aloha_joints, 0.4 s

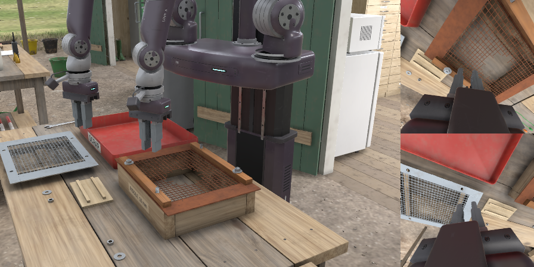R joints 9 31 33 103 1 12 155, 392 -240 139, 1 0 -100, -25 97 0, 21. L joints -26 28 40 97 0 15 -139, 370 39 139, 1 0 -100, -26 97 -1, 21. Torso joints 882. Base. Camera 1001 815 532, -68 -65 -34, -69 72 0
[-0.451, 0.490, 0.691, 1.685, -0.001, 0.266, -2.427, 0.22, 0.157, 0.540, 0.583, 1.799, 0.025, 0.205, 2.711, 0.22, 0.882, 0.000, 0.000, 0.000]

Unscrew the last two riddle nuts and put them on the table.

[-0.449, 0.490, 0.692, 1.685, 0.001, 0.264, -2.430, 0.22, 0.155, 0.538, 0.584, 1.801, 0.022, 0.204, 2.716, 0.22, 0.882, -0.018, 0.008, 0.166]
